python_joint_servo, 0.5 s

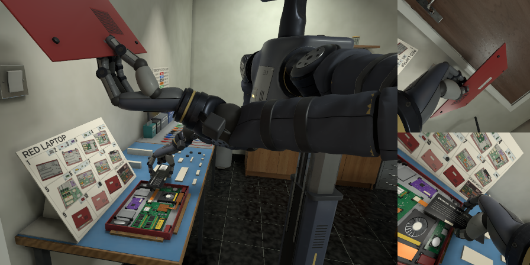R joints -10 13 -18 122 -15 -75 36, 429 -189 68, 7 -2 -100, 97 -23 7, 53, tips 15 13 124, 24 81 126, 6 81 125, -10 42 56, -22 42 51. L joints 45 90 -65 139 -55 -55 -61, 482 321 533, 49 -14 86, -86 3 50, 0, tips 15 -41 124, 20 -53 125, 3 -50 125, -12 -48 119, -28 -53 108. Torso joints 798. Base. Camera 384 724 522, -11 -95 -29, -99 10 4
right.servo_j([-0.169, 0.227, -0.320, 2.134, -0.254, -1.311, 0.624])
right.gripper.move(0.053)
right.move_thumb(0.015, 0.013, 0.124)
right.move_index(0.024, 0.081, 0.126)
right.move_middle(0.006, 0.081, 0.125)
right.move_ring(-0.010, 0.042, 0.056)
right.move_little(-0.022, 0.042, 0.051)
left.servo_j([0.786, 1.577, -1.126, 2.428, -0.955, -0.956, -1.056])
left.gripper.move(0.000)
left.move_thumb(0.015, -0.041, 0.124)
left.move_index(0.020, -0.053, 0.125)
left.move_middle(0.003, -0.050, 0.125)
left.move_ring(-0.012, -0.048, 0.119)
left.move_little(-0.028, -0.053, 0.108)
torso.move(0.798)
base.move(0.000, 0.000, 0.000)

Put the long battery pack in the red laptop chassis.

right.servo_j([0.171, 0.209, -0.688, 1.865, -0.354, -1.414, 0.956])
right.gripper.move(0.038)
right.move_thumb(0.016, 0.035, 0.121)
right.move_index(0.023, 0.070, 0.125)
right.move_middle(0.006, 0.070, 0.123)
right.move_ring(-0.011, 0.042, 0.056)
right.move_little(-0.021, 0.042, 0.051)
left.servo_j([0.786, 1.578, -1.126, 2.428, -0.959, -0.958, -1.054])
left.move_thumb(0.016, -0.080, 0.100)
left.move_index(0.019, -0.029, 0.112)
left.move_middle(0.006, -0.036, 0.117)
left.move_ring(-0.011, -0.046, 0.118)
